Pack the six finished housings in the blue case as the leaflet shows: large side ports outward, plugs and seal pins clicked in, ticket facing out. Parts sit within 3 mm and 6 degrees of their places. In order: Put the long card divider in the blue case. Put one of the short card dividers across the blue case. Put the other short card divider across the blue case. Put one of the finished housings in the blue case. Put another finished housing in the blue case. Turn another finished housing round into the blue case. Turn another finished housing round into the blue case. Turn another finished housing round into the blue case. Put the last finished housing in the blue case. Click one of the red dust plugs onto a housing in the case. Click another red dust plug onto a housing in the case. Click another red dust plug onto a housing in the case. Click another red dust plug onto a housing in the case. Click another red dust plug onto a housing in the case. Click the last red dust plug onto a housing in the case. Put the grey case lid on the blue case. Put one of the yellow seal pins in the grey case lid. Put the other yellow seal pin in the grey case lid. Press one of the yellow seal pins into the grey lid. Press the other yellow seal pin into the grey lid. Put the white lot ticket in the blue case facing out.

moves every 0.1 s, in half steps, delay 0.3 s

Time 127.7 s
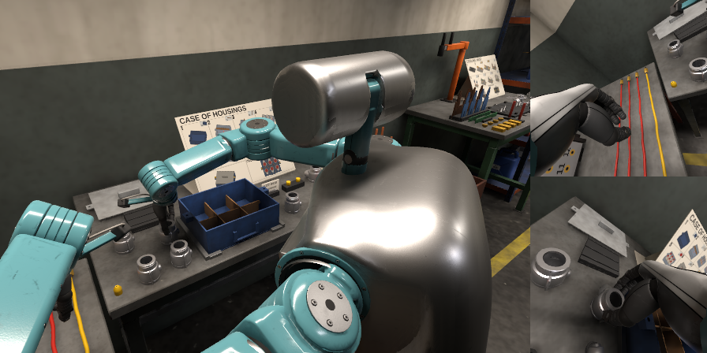C528 R433637439500600500481499598041t515518625i521575626m504574625e497579455 L419607342500600500590500456016t515469624i521438625m504438625e460567260

Rt501519495i500489497m500495498
Rt502524493i500485496m500493497
R500492500t502522494m500493498
R500478500t502523494i499483496m500492498
R498456501
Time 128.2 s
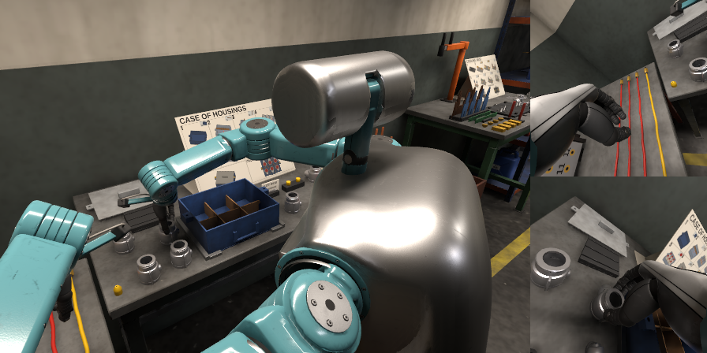C528 R433637439500600500481500598036t515521624i521573625m504572625e497579455 L419607342500600500590500456016t515469624i521438625m504438625e460567260

R500432500e503458501
R507410506e507442506
R517400515e519422514
R536410531e535410529
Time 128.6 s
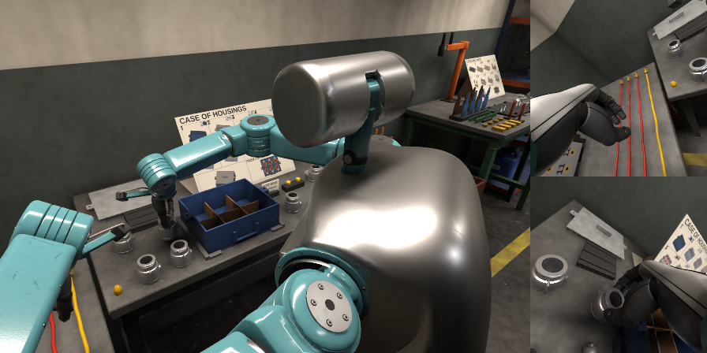C528 R432628439500600500481500598035t515522624i522573625m503571625e497574456 L419608342500600500590500456016t515469624i521438625m504438625e460567260

R561432549500502500500e555412549
R574464560499504498500e566428555
R576490564499504498500e567454559
R559508549
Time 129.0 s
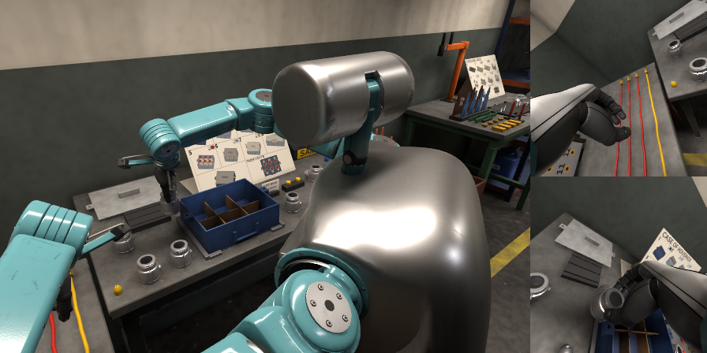C528 R440610445499600501481499598035t515522624i521573625m503571625e505557462 L419607342500600500590500456016t515469624i521438625m504438625e460567260

R534520525
R512526508
R501514502
hold
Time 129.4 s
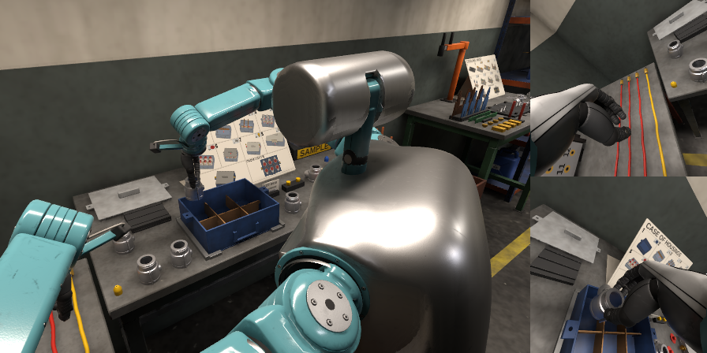C528 R452610455499600500483500599035t515522624i521573625m503571625e514551471 L419607342499600500590500456016t515469624i521438625m504438625e460567260

hold
hold
R500504500502504499500
R502510499503510501500
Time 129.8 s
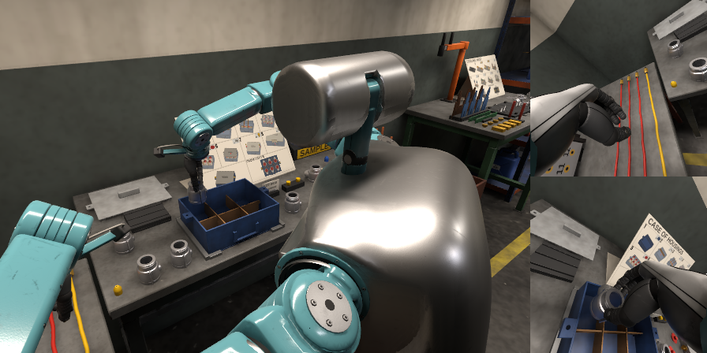C528 R452612455500600500483500599035t515522624i521573625m503571625e515553473 L419607342500600500590500456016t515469624i521438625m504438625e460567260

R503524497501512502500
R503540497501512502500
R502558499
R500570500501502502500
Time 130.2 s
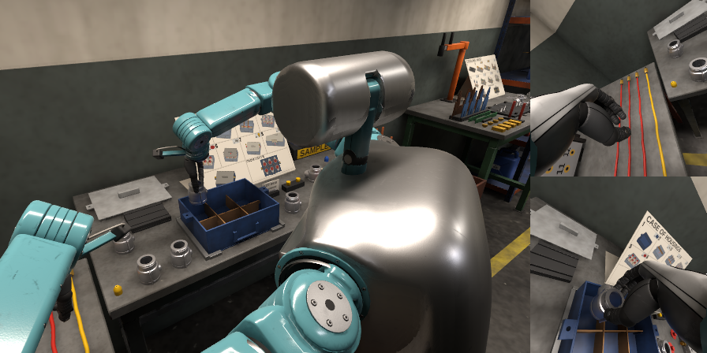C528 R453615455499600501489499599035t515522624i521573625m503571625e514554472 L419607342500600500590500456016t515469624i521438625m504438625e460567260

R500570500e490532502
R500562500e488526496
R500546500
R500530500
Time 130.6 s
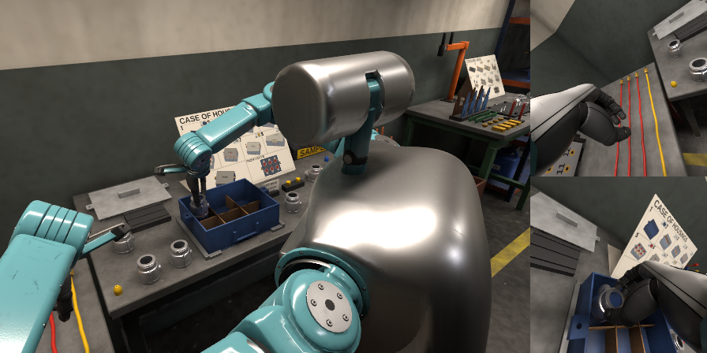C528 R453629455498600502492498600035t515522624i521573625m503571625e511561472 L419608342500600500590500456016t515469624i521438625m504438625e460567260

R502514499
hold
hold
hold
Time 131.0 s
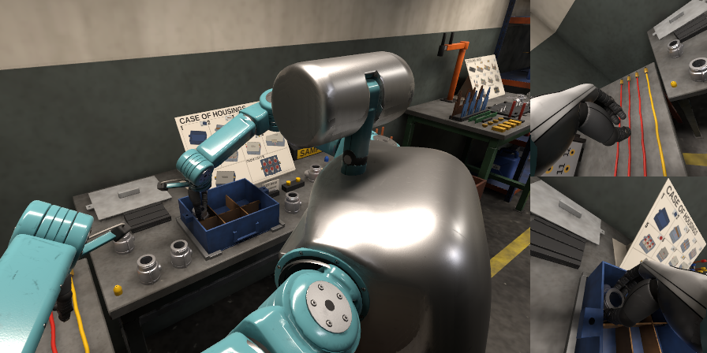C528 R453636455498600502492498600035t515522624i521573625m503571625e510565472 L419607342500600500590500456016t515469624i521438625m504438625e460567260

Rt502517496i499487497m501495499
Rt501506499i500496499m500498499
Rt500499500i500501500m500501500
Rt500499500i500501500m500501500
R500498500t500498500i500502500m500502500
R500496500t500498500i500502500m500503500
R500484500t500497500i500503500m500503500
R500470500i500501500
R498452494500494500500
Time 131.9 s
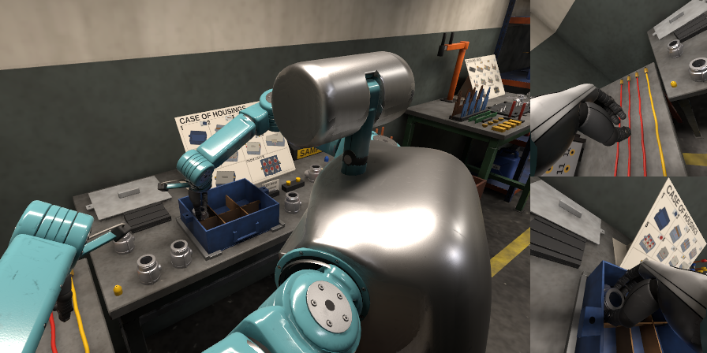C528 R453635455498600502492498600040t515519624i522575625m503573625e510565472 L419607342500600500590500456016t515469624i521438625m504438625e460567260

R497444486500486500500t500497500i500502500m501503500
R495454478501476497500t500493500i499506500m501507500
R495472472501466497500t500494500m501507500
R493484468500462500500e510480503
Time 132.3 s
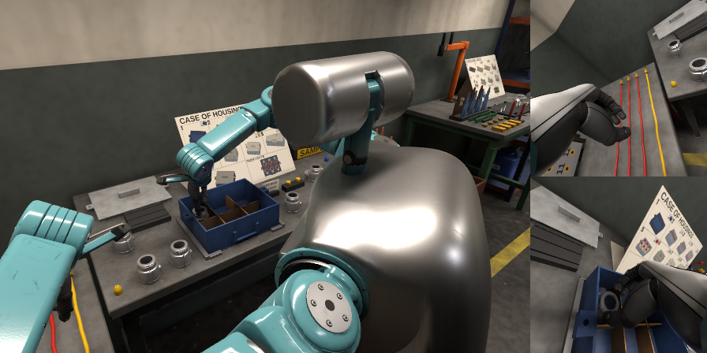C528 R453630455498600502490498599045t515517624i522577625m503576625e511562472 L419607342500600500590500456016t515469624i521438625m504438625e460567260

R493490468500460500500i500502500
R493490468499460498500
R493492466499460498500
R493494466499462498500
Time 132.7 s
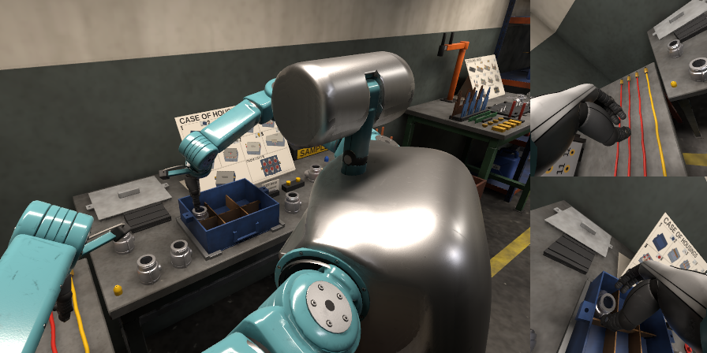C528 R452622449499600502468498595056t515511624i521582625m504583625e513557472 L419608342500600500590500456016t515469624i521438625m504438625e460567260

R493494466500462500500
R495496465500462500500
R495496467500460500500e508492503
R493498468497460499500
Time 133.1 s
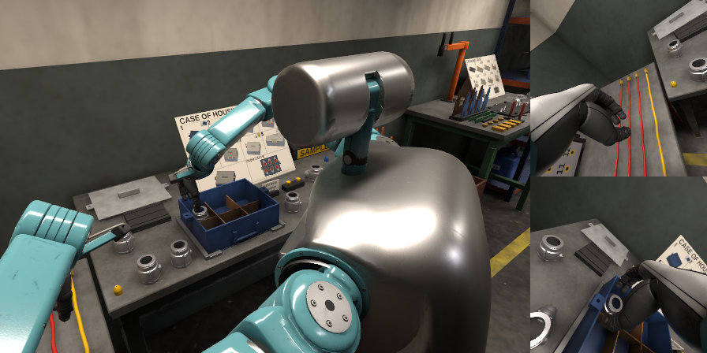C528 R450621441499600502440498580058t515510624i521583625m504583625e514556473 L419607342500600500590500456016t515469624i521438625m504438625e460567260

R493498468497462499500
R493500468499462498500
R493500468500460500500
R493500466500460500500
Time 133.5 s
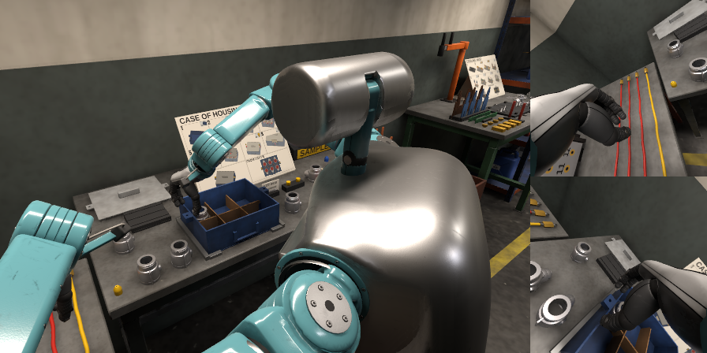C528 R449620435499600501422499562058t515510624i521583625m504583625e515555474 L419607342500600500590500456016t515469624i521438625m504438625e460568260

R493500466498462501500
R493502468497462499500
R493506468499462498500e502502504
R493506468500460500500
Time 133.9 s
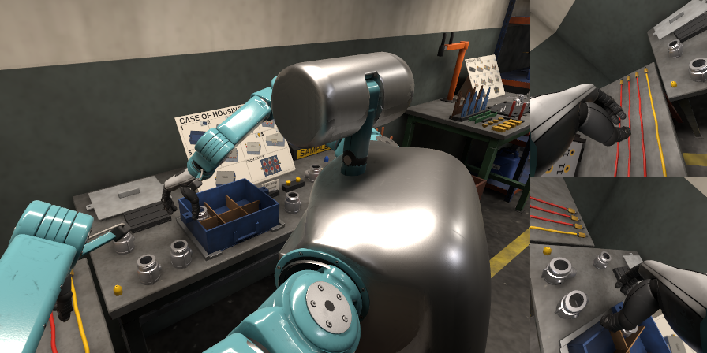C528 R448620427500600501406499534058t515510624i521583625m504583625e516557475 L419607342500600500590500456016t515469624i521438625m504438625e460568260

R495508465500462500500
R494514470497464499500
R494518474497468499500
R498524484498480501500
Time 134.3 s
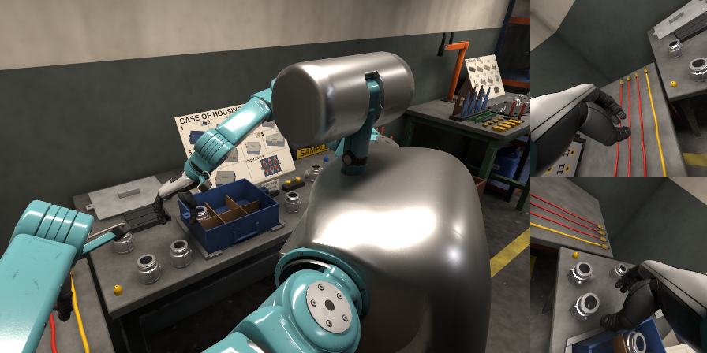C528 R446621420500600501400500506058t515510624i521583625m504583625e515558475 L419607342500600500590500456016t515469624i521438625m504438625e460567260

R499526492500490500500
R500518496
R500506500
hold
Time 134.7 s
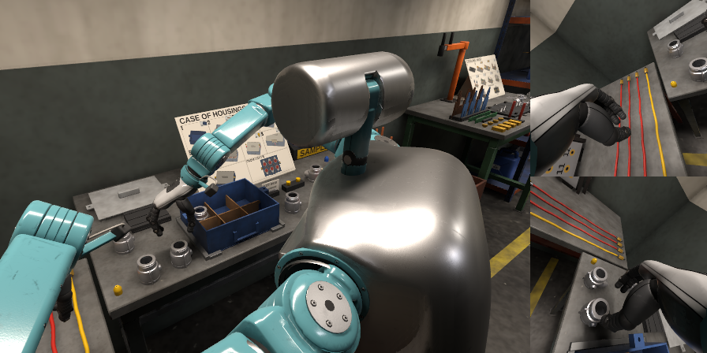C528 R445624416500600500401500488058t515510624i521583625m504583625e514561475 L419607342500600500590500456016t515469624i521438625m504438625e460567260

hold
hold
R501510502
R503520503498502501500
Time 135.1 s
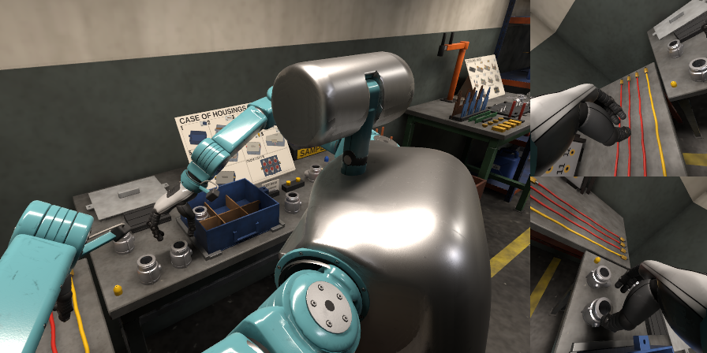C528 R446627415500600500401500486058t515510624i521583625m504583625e514562475 L419607342500600500590500456016t515469624i521438625m504438625e460567260

R504534505e499514503
R504542505501502502500t500504500i500497500m500498500
R501538502t500506500i500495500m500495500
R500528500
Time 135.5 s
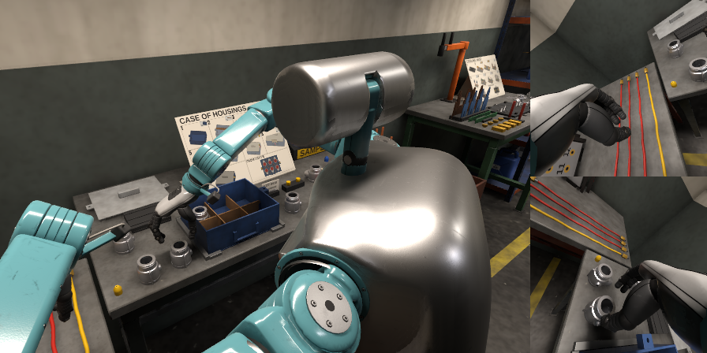C528 R446629416500600500401500487058t515510624i521583625m504583625e514564476 L419607342500600500590500456016t515469624i521438625m504438625e460567260

R500512500t500505500i500495500m500496500
Rt500504500i500495500m500496500
R500500500i500495500m500496500
Rt500503500i500495500m500496500
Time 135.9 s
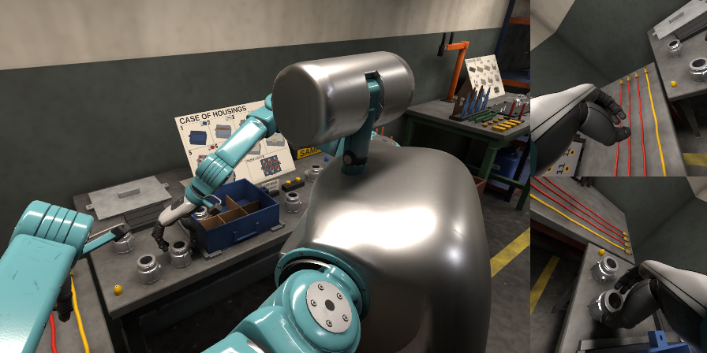C528 R446636416500600500401500488048t515515624i521579625m504579625e513567476 L419608342500600500590500456016t515469624i521438625m504438625e460567260

Rt500499500i500495500m500496500
Ri500495500m500496500
Ri500500499m500496500
Ri500501500m500496500
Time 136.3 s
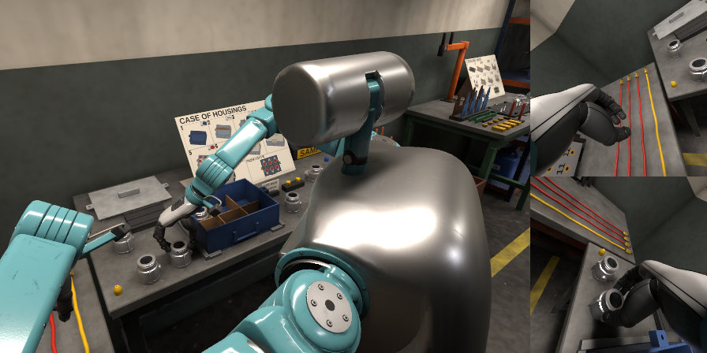C528 R446637416500600500401500488040t515518624i521573626m504574625e513568476 L419607342500600500590500456016t515469624i521438625m504438625e460567260

Rm500496500
R500494500t501506500i500496500m500499500
R500482500t501514498i500490498m500498499
R500462500t501515498m500498499
R500442500t501514497i500490497m500497498
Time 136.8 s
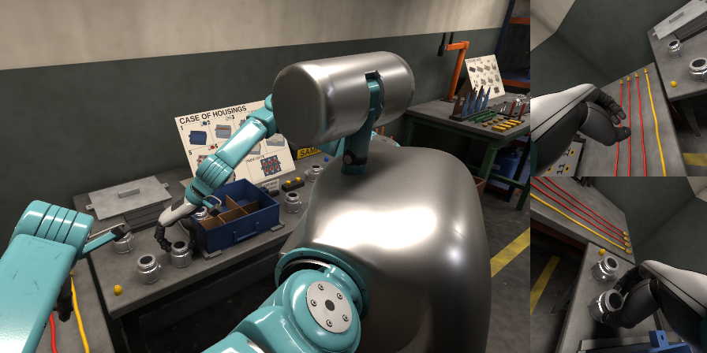C528 R446636416500600500401500488040t515516624i521573626m504570625e513568476 L419607342500600500590500456016t515469624i521438625m504438625e460567260

R504424509t501515497i499489498m500496499e522454506
R512414525t501516497i499488497e534448514
R521420547500502500500t501518496i499487497m500496499e552460526
R532438567t502520495i499485496m500495498e568474539
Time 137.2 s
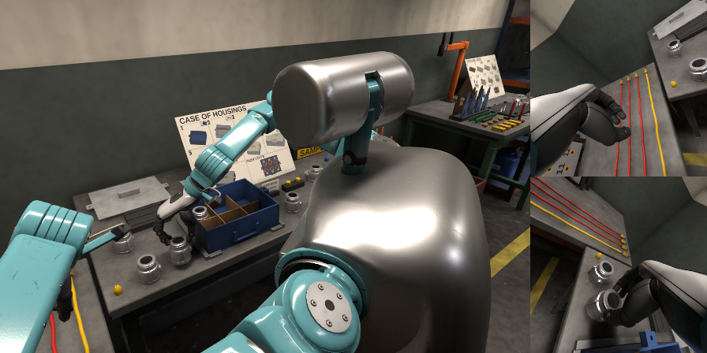C528 R446627416500600500401500488035t515520624i522571625m504569624e516561476 L419607342500600500590500456016t515469624i521438625m504438625e460567260

R538450582499502498500t502521495
R541462589t502523494i499482495m500492498
R541472591500502500500
R542478593500504500500
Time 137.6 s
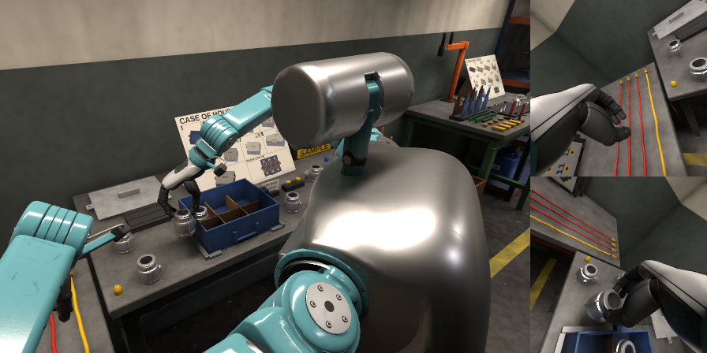C528 R451612427499600500401499489034t515521624i521571625m504568624e529555484 L419607342500600500590500456016t515469624i521438625m504438625e460567260

R545484594
R545490594e581516523
R540504587500502500500
R533520575
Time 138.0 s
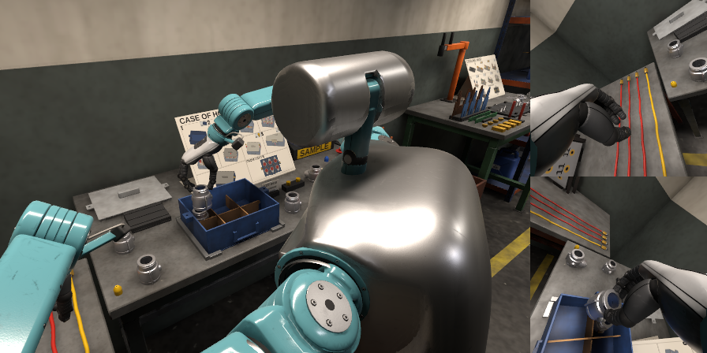C528 R460607447499600500400499491033t514520624i521570625m504568625e547559492 L419608342500600500590500456016t515469624i521438625m504438625e460567260

R524530553501502497500
R512532525
R502524506
R500512500
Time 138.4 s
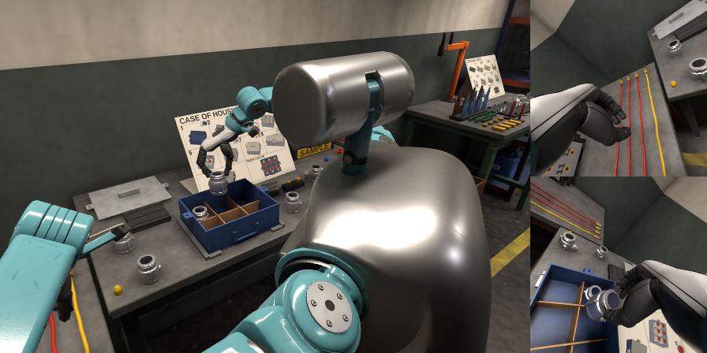C528 R468609464499600499400499492033t514520624i521570625m504568625e560564496 L419607342500600500590500456016t515469624i521438625m504438625e460567260

hold
hold
hold
R496502500504498498500
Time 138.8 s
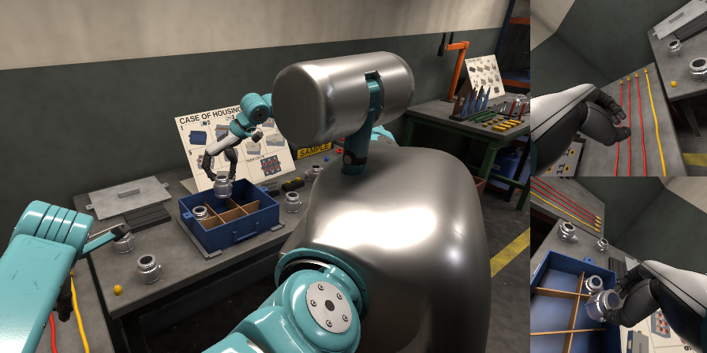C528 R469613466500600500400500492033t514520624i521570625m504568625e560565496 L419607342500600500590500456016t515469624i521438625m504438625e460567260

R494508500506496500500
R492524501508496499500
R493542503508496499500
R494558502506498498500
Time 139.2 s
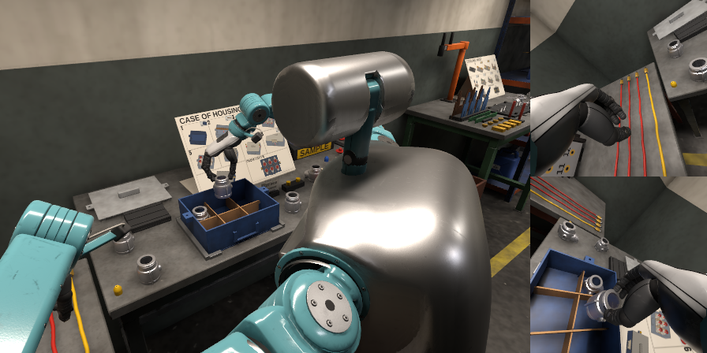C528 R468613466501600502400501491033t514520624i521570625m504568625e560565496 L419607342500600500590500456016t515469624i521438625m504438625e460567260

R498568501
R500566500e494516502
R500560500
R500544500
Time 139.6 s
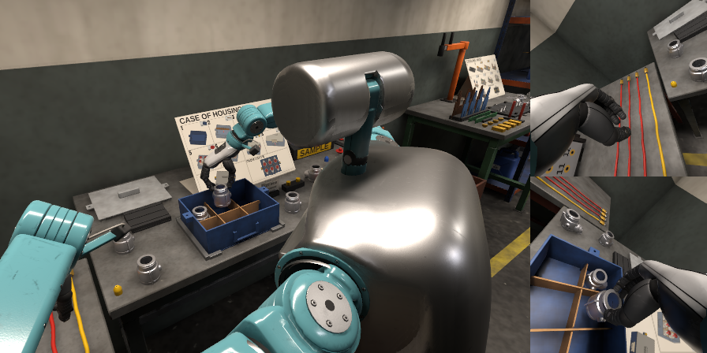C528 R467623467502600506401502489033t514520624i521570625m504568625e557567496 L419607342500600500590500456016t515469624i521438625m504438625e460567260

R502530499
R500514500
hold
R500508500t502525494m501495499
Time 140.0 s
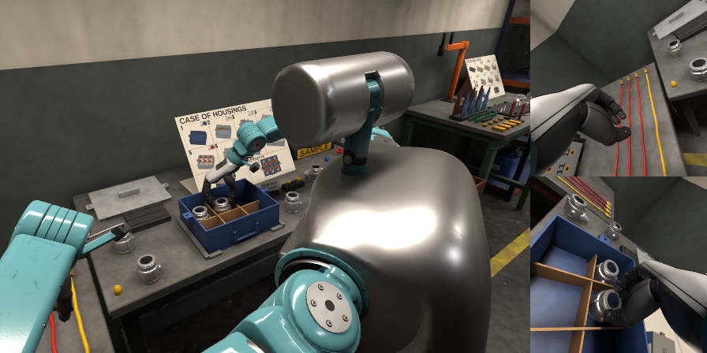C528 R467634467501600506401502489033t514520624i521570625m504567624e555571496 L419607342500600500590500456016t515469624i521438625m504438625e460567260

hold
hold
hold
R500510500498498496500
R500512500498498494500
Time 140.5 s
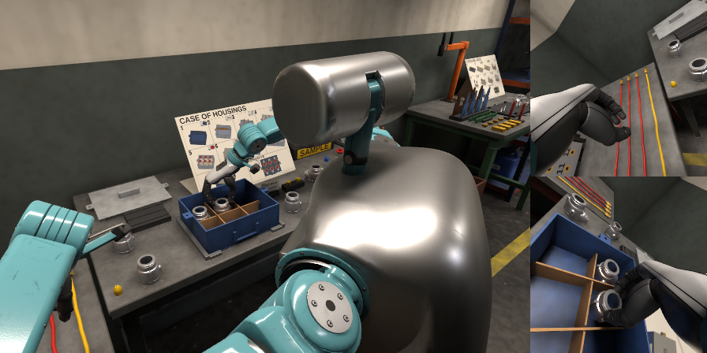C528 R467634467501600506401502489034t514519624i521569625m504567624e555571496 L419607342499600500590500456016t515469624i521438625m504438625e460567260

R500512500497498493500
R502514499495500493500
hold
hold
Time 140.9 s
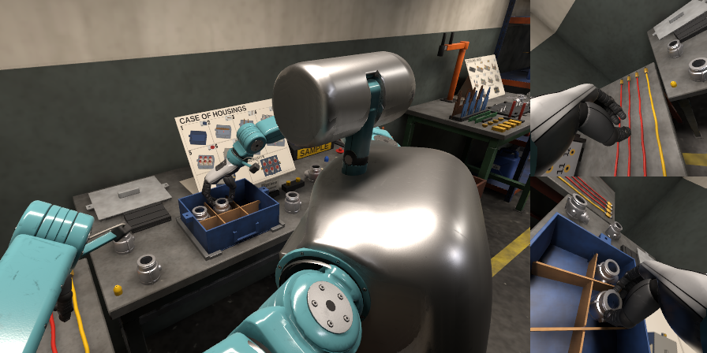C528 R467634467502600505401503488034t514519624i521569625m504567624e555571496 L419607342499600500590500456016t515469624i521438625m504438625e460567260

R502514499t503525494i499485497
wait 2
R502512499498498494500
R504510498497500493500
R504510498496500491500
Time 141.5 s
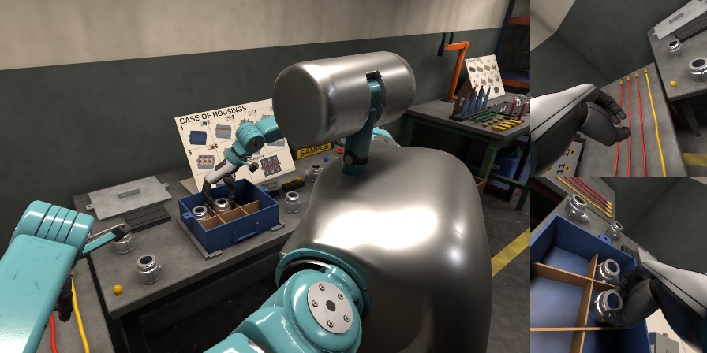C528 R467635467503600504401504489034t514519624i521569625m504567625e555571496 L419607342499600500590500456016t515469624i521438625m504438625e460567260

R504508498496500491500
hold
hold
R504500500
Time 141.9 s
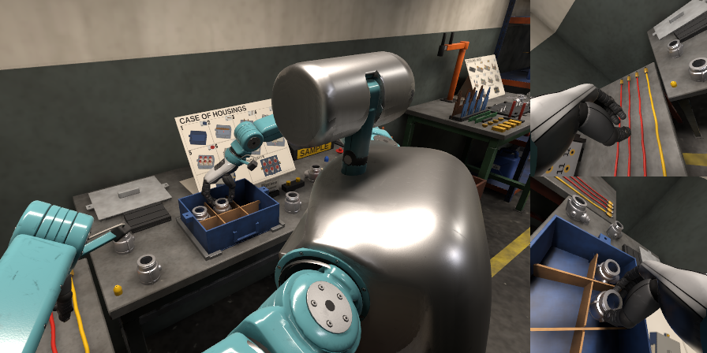C528 R467634467507600502401507488034t514519624i521569626m504567625e554571496 L419607342500600500590500456016t515469624i521438625m504438625e460567260

R506494500
R506494500499504498500
R506496500500508500500i499483495
R506500498
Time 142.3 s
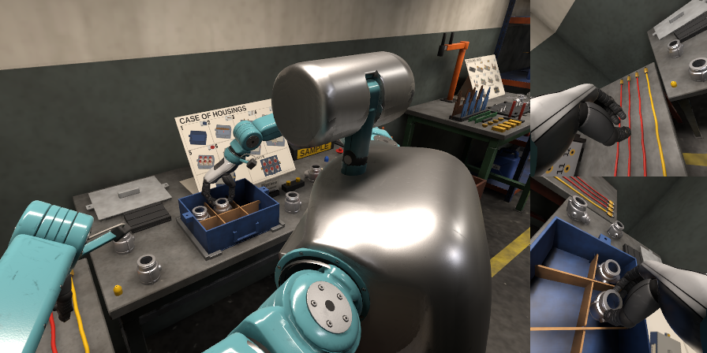C528 R467634466508600501401508488034t514520624i521570626m504568625e554571496 L419607342500600500590500456016t515469624i521438625m504438625e460567260

R502504499
R500504500499500498500
hold
hold
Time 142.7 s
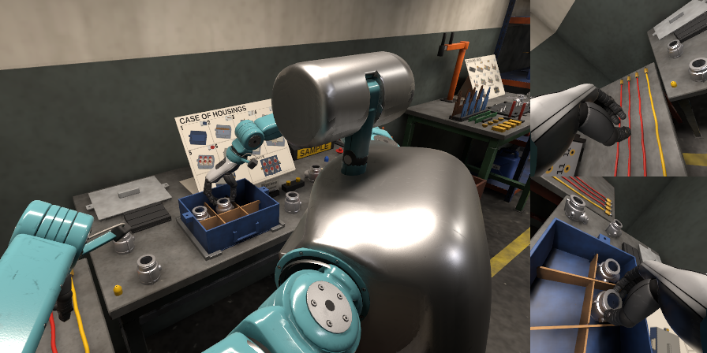C528 R469634466508600501401508492034t514520624i520570626m504568625e555571496 L419607342499600500590500456016t515469624i521438625m504438625e460567260

Rt502519496i500487496m500495498
R497500499t501506499i500496499m500498499
R497498499t500499500i500501500m500501500
Rt500499500m500502500
Rt500498500i500502500m500502500
R500496500t500498500i500502500m500503500
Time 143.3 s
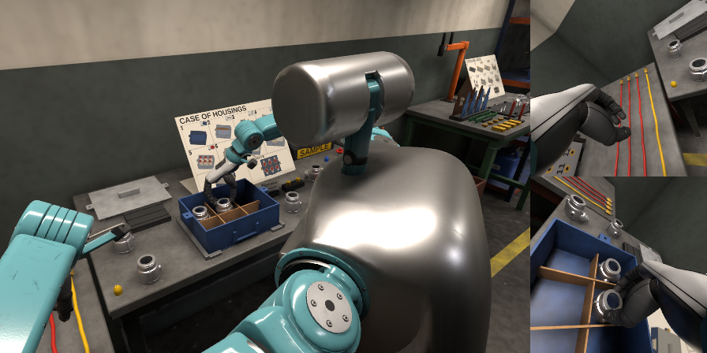C528 R468634466509600501401509492034t514520624i521570626m504568625e554571496 L419607342500600500590500456016t515469624i521438625m504438625e460567260

R500484500t500495500i500507500m500507500
R503470503500502500500t500498500i500504500m500505500
R523458519501510502500t501494500i500508500m500509500
R547454537503520501500t501495500i500507500m500509500
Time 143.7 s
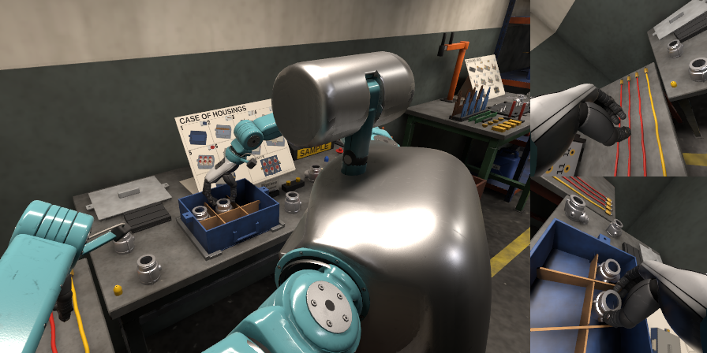C528 R468633466509600501401509492040t514517624i521573626m504571625e554570496 L419607342500600500590500456016t515469624i521438625m504438625e460567260

R571460553503530501500t501496500e586500504
R582470564503536503500
R589478570503538503500
R591484571503538501500
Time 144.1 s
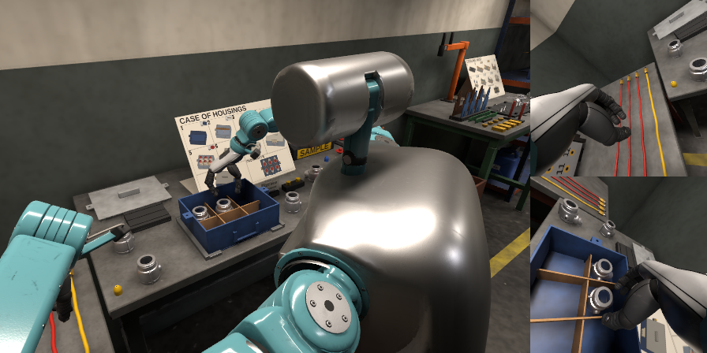C528 R475625471508600501400508502056t515511624i521582626m504581625e566569497 L419607342500600500590500456016t515469624i521438625m504438625e460567260

R591486571501538502500
R591490569501540502500
R590492571503540501500e579544466
R590494571503540501500e574546463
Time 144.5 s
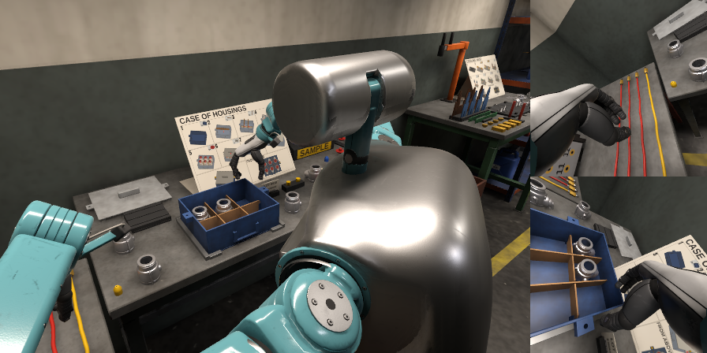C528 R491620484506600501404505526058t515510624i521583626m504583625e583574495 L419608342500600500590500456016t515469624i521438625m504438625e460567260

R591496571503540501500e566548460
R591496571501540502500e559542459
R591500571501538502500e548536459
R590502573501538502500e544530460
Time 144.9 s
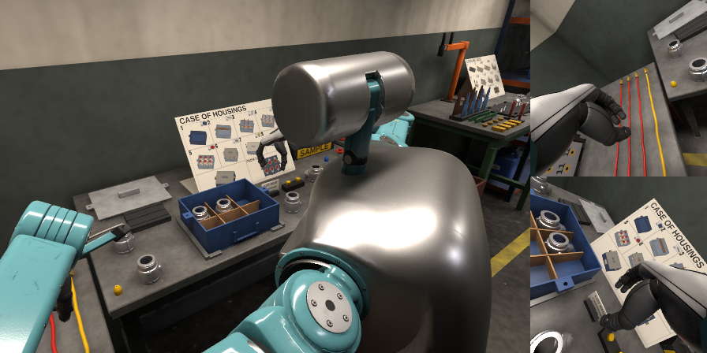C528 R510618499504600500415503552058t515510624i521583626m504583625e601584488 L419608342500600500590500456016t515469624i521438625m504438625e460567260

R591508571503540501500e537526463
R589512570502540499500e533526465
R582518564501536502500e526522468
R570526556501530502500e522514474
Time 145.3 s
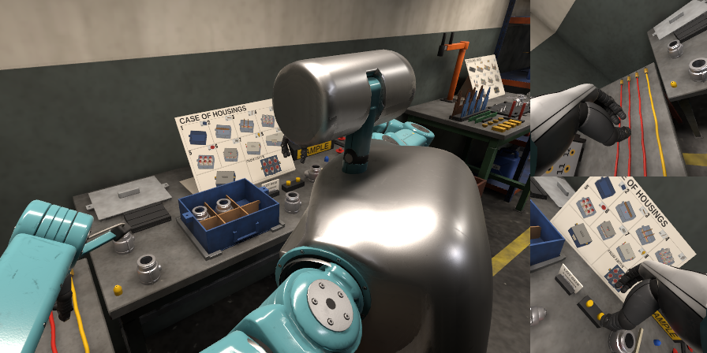C528 R529618514501600500433501574058t515510624i521583626m504583625e612592479 L419607342500600500590500456016t515469624i521438625m504438625e460567260

R544534534500520500500
R517530515
R506518504502502499500
R503508501
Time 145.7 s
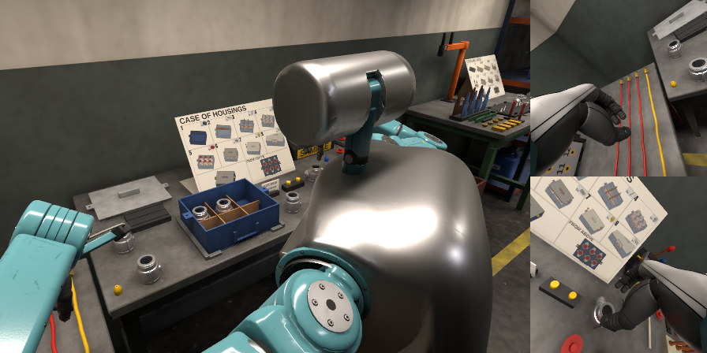C528 R547623529500600500456500590058t515510624i521583626m504583625e619597472 L419608342499600500590500456016t515469624i521438625m504438625e460568260

hold
hold
hold
R499508498
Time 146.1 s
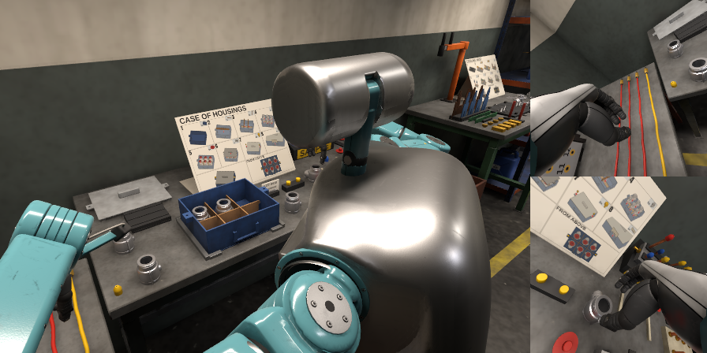C528 R549626530500600500458500591058t515510624i521583626m504583625e619597471 L419607342499600500590500456016t515469624i521438625m504438625e460568260

R499520498
R500534500498500501500
R500542500t500504500i500499500m500497500e503510492
R500538500t500507500i500496500m500495500e503512492
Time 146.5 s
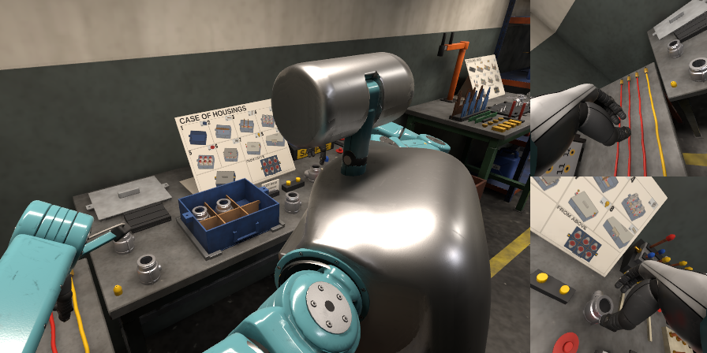C528 R548628529500600500458500591058t515510624i521583626m504583625e620597471 L419607342500600500590500456016t515469624i521438625m504438625e460568260

R500528500
R500516500t500505500i500496500m500495500
Rt500504500i500495500m500495500
Ri500495500m500495500
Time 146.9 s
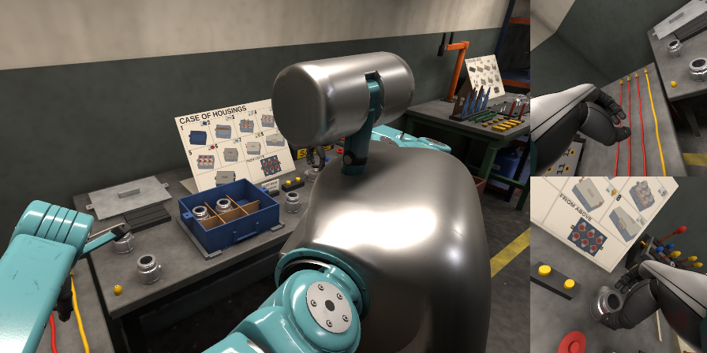C528 R548636529500600500458500591050t515515624i521581626m504580625e620599469 L419608342500600500590500456016t515469624i521438625m504438625e460568260

Rt500504500i500494500m500495500
Rt500504500i500494500m500495500
Rt500499500i500493500m501500500
Rt500504499i500496499m500499499
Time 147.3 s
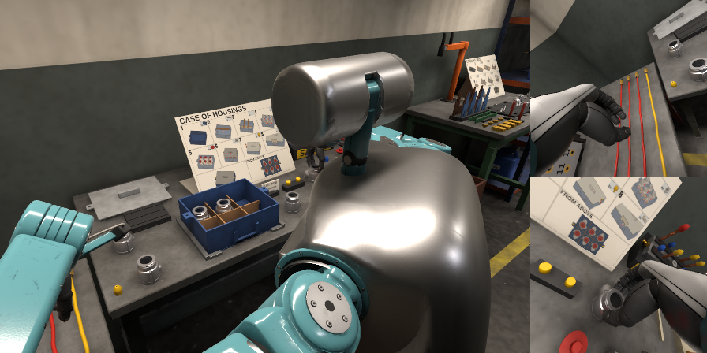C528 R548636529500600500458500591042t515519625i521576626m504575625e620599469 L419607342500600500590500456016t515469624i521438625m504438625e460568260

Rt501514498i500492498m500496499
Rt502524494i500487496m500493498
R500492500t501515497i500492498m500496499
R500478500t501515497i500491498m500495499
